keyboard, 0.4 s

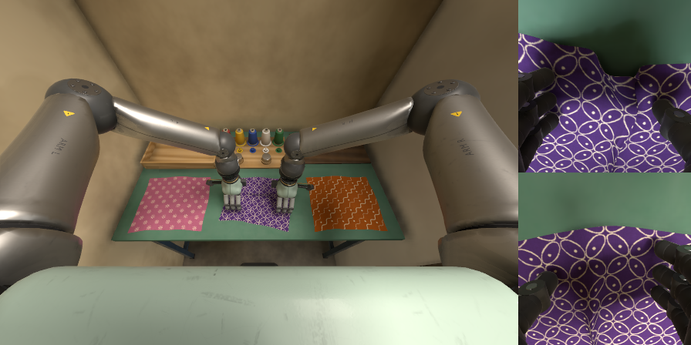R 102 668 315, -1 100 -2, -5 -2 -100, 85, tips 0 -52 145, 23 51 147, 0 51 146, -23 51 147. L -101 677 332, 1 100 -1, 4 1 100, 86, tips 0 53 145, 23 -51 146, 0 -51 147, -23 -50 147. Base. Head 0 56. Camera 1498, 0 83 56, 100 0 0

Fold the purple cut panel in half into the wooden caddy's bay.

L> f3
